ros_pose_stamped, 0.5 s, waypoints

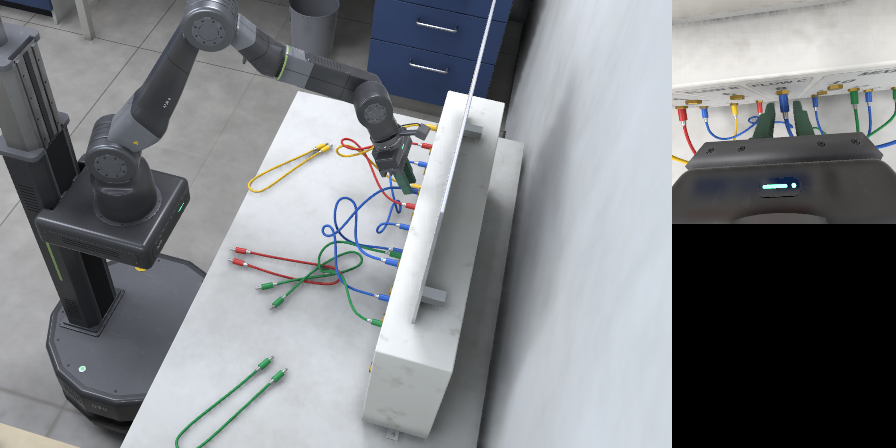R 729 106 1017, 47 -1 -88, -2 -100 0, 26. Base. Camera 805 -1040 2190, -13 64 -76, 96 27 6
pose: {position: {x: 0.7287, y: 0.1057, z: 1.0172}, orientation: {x: 0.970, y: -0.009, z: 0.241, w: 0.003}}
gripper: {position: 0.0256}
base: {forward: 0.0000, left: 0.0000, turn_left: 0.000}

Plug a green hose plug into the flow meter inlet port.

pose: {position: {x: 0.6405, y: 0.0497, z: 1.0372}, orientation: {x: 0.945, y: -0.236, z: 0.221, w: 0.056}}
gripper: {position: 0.0206}
